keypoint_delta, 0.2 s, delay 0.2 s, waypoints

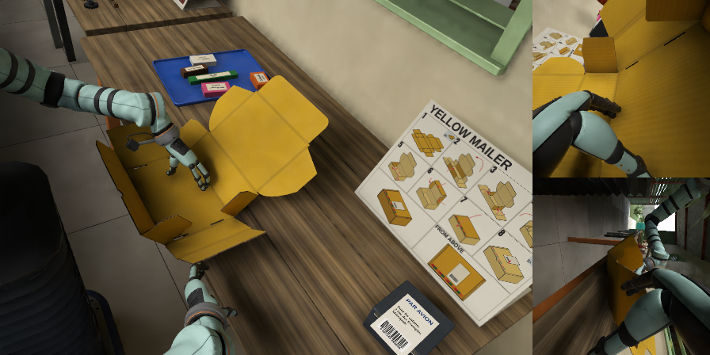R -9 704 393, 46 69 56, -66 -16 74, 81, tips 13 -11 103, 18 88 104, 4 89 106. L -112 764 733, 5 100 -2, -91 6 40, 81, tips 12 14 100, 18 -89 104, 4 -90 105. Base. Camera 776, 8 70 71, 99 -12 0

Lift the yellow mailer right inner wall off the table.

R494431559444543490455526483t500501500i500501500m500501500 L501509499497496501489503503t498500500i500500500m503510502 B499500500
